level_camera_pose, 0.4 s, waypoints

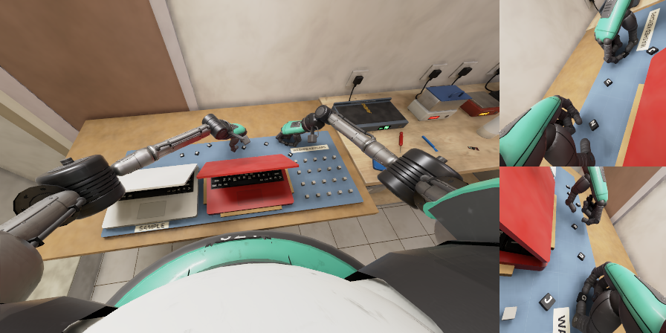R 167 604 497, 1 100 1, -92 0 40, 5, tips 18 32 106, 19 60 108, 7 44 64, -10 42 57, -22 41 52. L -46 578 471, -1 100 0, -49 0 -87, 14, tips 17 -26 106, 17 -67 108, 6 -43 74, -10 -40 66, -21 -39 59. Base. Head -7 58. Camera 1465, 0 85 53, 100 0 0
R542651374501600501408500540005t500500500i500500500m500500500r500500500l500500500 L488644368499600500451500413014t500500500i500500500m500500500r500500500l500500500 B500500500 E500500

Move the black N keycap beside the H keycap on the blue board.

R542651374501600501408500540000t500503498i500497499l501500500 L492647368499600500456500410014m500500499
